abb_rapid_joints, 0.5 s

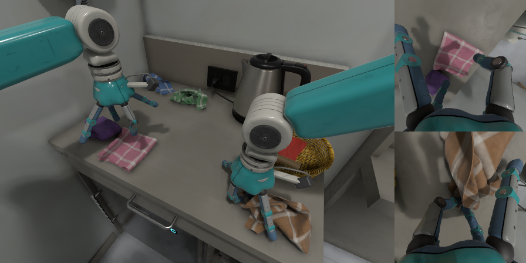R joints 69 12 -105 70 77 -54 -45, 396 -38 143, 1 0 -100, -57 82 -1, 5, tips 0 -8 122, 92 0 112, 0 10 123, -94 0 111. L joints 33 31 -30 84 43 -97 91, 474 275 235, 0 -1 -100, -51 -86 1, 67, tips 0 40 123, 97 0 108, 0 -40 123, -96 0 108. Torso joints 559. Base. Head 13 41. Camera 158 18 531, 73 16 -66, 22 -98 0
T_ROB_R: MoveAbsJ [69.1,11.8,-105.2,70.0,76.5,-54.4,-45.3], vmax, fine, tool0;
T_ROB_R: g_MoveTo 5.0;
T_ROB_R: Set_thumb [0.0,-8.1,122.3];
T_ROB_R: Set_index [92.0,0.0,112.2];
T_ROB_R: Set_middle [0.0,10.3,122.9];
T_ROB_R: Set_ring [-93.7,0.0,110.8];
T_ROB_L: MoveAbsJ [33.0,31.0,-30.4,83.6,43.1,-97.0,90.8], vmax, fine, tool0;
T_ROB_L: g_MoveTo 66.5;
T_ROB_L: Set_thumb [0.0,40.0,123.2];
T_ROB_L: Set_index [96.7,0.0,108.2];
T_ROB_L: Set_middle [0.0,-40.0,123.3];
T_ROB_L: Set_ring [-96.1,0.0,108.5];
Set_torso [559.3];
Set_base [0.0,0.0,0.0];
Set_head [12.5,41.3];

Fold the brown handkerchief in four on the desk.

T_ROB_R: MoveAbsJ [68.8,11.8,-105.3,69.8,76.6,-54.1,-45.5], vmax, fine, tool0;
T_ROB_R: g_MoveTo 0.0;
T_ROB_R: Set_thumb [0.0,0.0,119.2];
T_ROB_R: Set_index [94.1,0.0,111.1];
T_ROB_R: Set_middle [0.0,-2.1,118.0];
T_ROB_R: Set_ring [-93.7,0.0,109.8];
T_ROB_L: MoveAbsJ [33.0,30.9,-30.4,83.5,43.1,-97.1,90.8], vmax, fine, tool0;
T_ROB_L: g_MoveTo 67.0;
T_ROB_L: Set_thumb [0.0,39.5,122.5];
T_ROB_L: Set_index [96.7,0.0,108.3];
T_ROB_L: Set_middle [0.0,-40.1,123.2];
T_ROB_L: Set_ring [-96.0,0.0,108.8];
Set_base [-0.1,0.0,0.0];
Set_head [12.6,41.4];
